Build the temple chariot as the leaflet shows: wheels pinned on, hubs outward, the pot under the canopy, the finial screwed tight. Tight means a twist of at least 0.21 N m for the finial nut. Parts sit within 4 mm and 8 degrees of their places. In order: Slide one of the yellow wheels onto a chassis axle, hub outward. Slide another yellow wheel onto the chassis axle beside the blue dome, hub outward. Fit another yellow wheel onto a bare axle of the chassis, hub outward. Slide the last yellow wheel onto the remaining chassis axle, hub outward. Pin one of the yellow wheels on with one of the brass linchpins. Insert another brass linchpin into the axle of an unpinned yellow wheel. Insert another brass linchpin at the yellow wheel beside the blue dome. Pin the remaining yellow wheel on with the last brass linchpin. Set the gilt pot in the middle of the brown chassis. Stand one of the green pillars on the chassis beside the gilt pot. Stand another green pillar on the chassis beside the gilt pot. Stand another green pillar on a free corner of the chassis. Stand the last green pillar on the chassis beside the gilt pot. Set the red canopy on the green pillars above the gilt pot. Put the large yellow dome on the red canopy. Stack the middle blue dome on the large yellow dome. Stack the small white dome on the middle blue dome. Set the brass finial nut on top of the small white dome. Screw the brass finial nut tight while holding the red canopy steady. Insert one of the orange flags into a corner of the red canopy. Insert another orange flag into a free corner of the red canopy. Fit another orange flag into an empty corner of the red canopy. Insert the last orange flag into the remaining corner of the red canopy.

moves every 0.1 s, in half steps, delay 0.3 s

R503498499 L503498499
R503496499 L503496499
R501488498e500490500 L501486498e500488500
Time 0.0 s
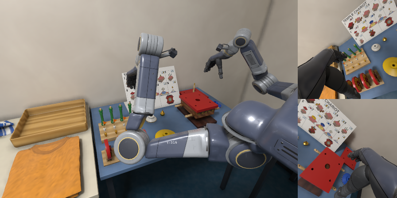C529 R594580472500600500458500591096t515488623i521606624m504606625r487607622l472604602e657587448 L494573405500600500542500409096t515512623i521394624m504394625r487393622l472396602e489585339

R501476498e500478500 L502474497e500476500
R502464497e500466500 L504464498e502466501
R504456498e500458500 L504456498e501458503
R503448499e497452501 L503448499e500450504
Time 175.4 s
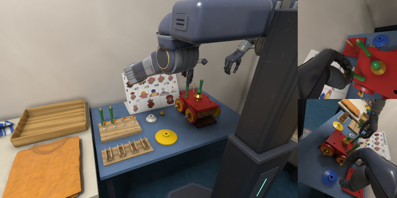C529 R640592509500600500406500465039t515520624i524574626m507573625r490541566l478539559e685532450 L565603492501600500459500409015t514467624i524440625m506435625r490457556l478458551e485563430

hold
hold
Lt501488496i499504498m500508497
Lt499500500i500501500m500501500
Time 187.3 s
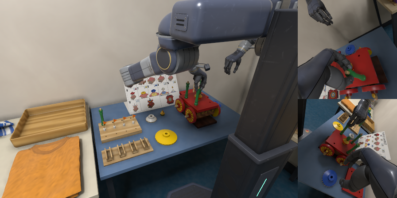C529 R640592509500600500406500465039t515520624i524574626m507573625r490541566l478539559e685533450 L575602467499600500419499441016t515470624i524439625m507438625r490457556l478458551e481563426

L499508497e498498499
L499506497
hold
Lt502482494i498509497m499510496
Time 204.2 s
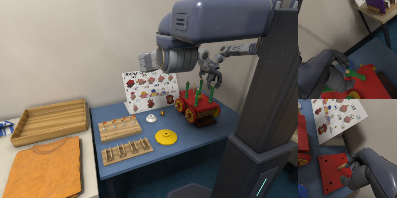C529 R607618545500600499408500540013t515527624i516566625m506544574r490541566l478539559e665544469 L600604476501600501407501464036t515479624i524428625m506428626r490460564l479461559e501553442

R468520529503520499500t500499501 L479440488
R480512517501514498500 L457450479e461478492
L427476467e433492474
L409494458e416506457
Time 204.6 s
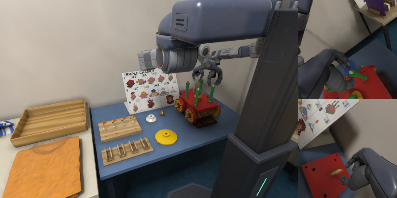C529 R598625555500600500420500560014t515527624i515567625m506544574r490540566l478539559e654548475 L599597476501600501407501464036t515479624i524428625m506428626r490460566l478461560e500551442

L404498455e416510448
L404500455499500502500e418510440
L404502455e422512431
L405502458e426510424
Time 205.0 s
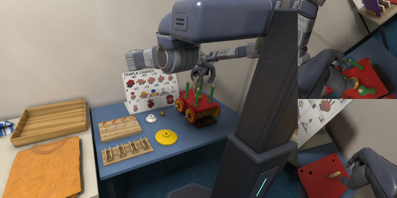C529 R596626556500600499422500563015t515526625i515567625m506544574r490540566l478539559e650548477 L583592469501600501407501464036t515479624i524428625m506428626r490460566l478461560e486549437

R499498497 L405500458e433506418
L404500455e437506409
L404500455e445506402
L405500458e454506398
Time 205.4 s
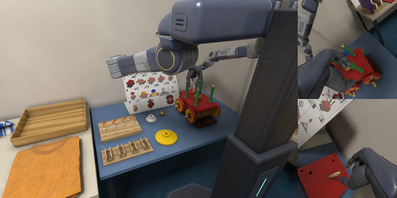C529 R596626556500600500422500563015t515526625i515567625m506544574r490540566l478539559e650549477 L562592460500600501407501464036t515479624i524428625m506428626r490460566l478461560e469551421

L405500458e462504395
L405502458497500501500e471502395
L403502457e481502393
L405500458e491500395
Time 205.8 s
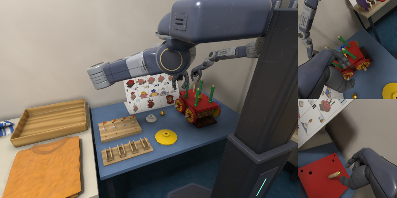C529 R596626556500600500422500563015t515526625i515567625m506544574r490540566l478539559e650548477 L541592451500600501407501464036t515479624i524428625m506428626r490460566l478461560e456553399

L405500458e499498402
L407500459e505498411
L410500461e509496422
L423500467
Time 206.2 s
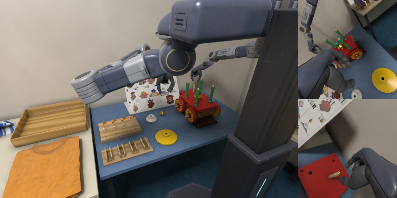C529 R596626556500600500422500563015t515526625i515567625m506544574r490540566l478539559e650548477 L520592442500600501407501464036t515479624i524428625m506428626r490460566l478461560e452553375

L442500474
L466500483
L486500493
hold
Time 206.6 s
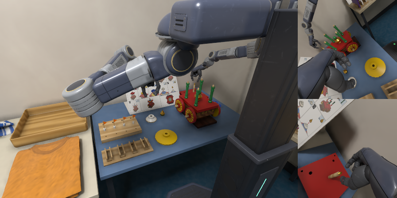C529 R596626556500600500422500563015t515526625i515567625m506544574r490540566l478539559e650549477 L501592434500600501407501464036t515479624i524428625m506428626r490460566l478461560e454553356

hold
hold
R499518497
R499536497e479522501
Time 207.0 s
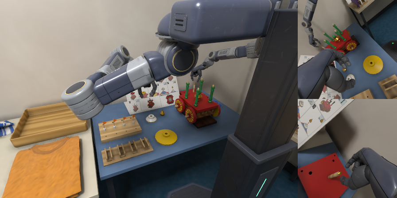C529 R596626556500600500422500563015t515526625i515567625m506544574r490540566l478539559e650549477 L498592433500600500407500464036t515479624i524428625m506428626r490460566l478461560e455553353

R499542497e476526499
R501540498e476526499
R501534498502500501500e479524498
R501524498
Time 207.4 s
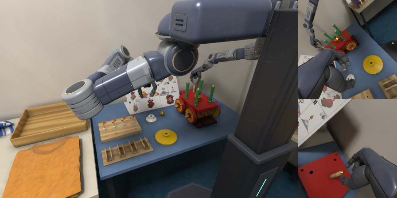C529 R596631556500600500422501563015t515526625i515567625m506544574r490540566l478539559e648551477 L498592433500600500407500464036t515479624i524428625m506428626r490460566l478461560e455553353

R499512497
hold
R501498498
hold
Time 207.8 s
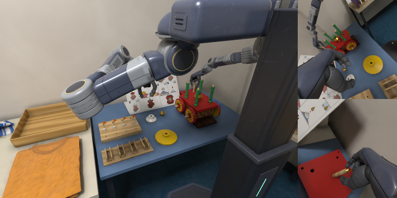C529 R596638556500600500422500563015t515526625i515567625m506544574r490540566l478539559e644556476 L498592433500600500407500464036t515479624i524428625m506428626r490460566l478461560e455553353

Rt500506499i500497500
Ri500496500
Rt500506500i500496500
Ri500496500
Rt500503500i501496500
Rt500504500i501496500
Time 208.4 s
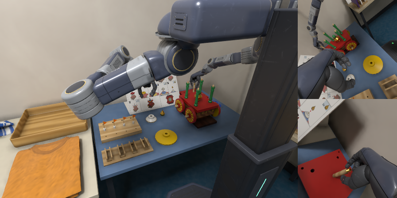C529 R596638557500600500422500563011t515529624i515566625m506544574r490540566l478539559e644556476 L498592433500600500407500464036t515479624i524428625m506428626r490460566l478461560e455553353

Rt500503500i501495500
Rt500499500
Rt500505499i500496499r500500499
Rt501512496i501491496m500500498r500500497l501500498
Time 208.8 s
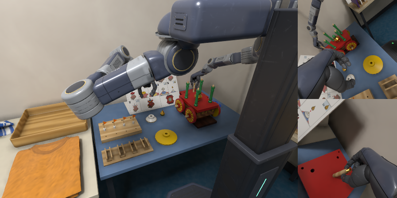C529 R596638557500600500422500563004t515533625i516561625m506544574r490540566l478539559e644556476 L498592433500600500407500464036t515479624i524428625m506428626r490460566l478461560e455553353

Rt502519494i502485494m500500497
Rt502518493m500500497r500500497l501501497
Ri503485494m500500497r500500497
Rt502517494i503484494m500500497r500500497l501500498
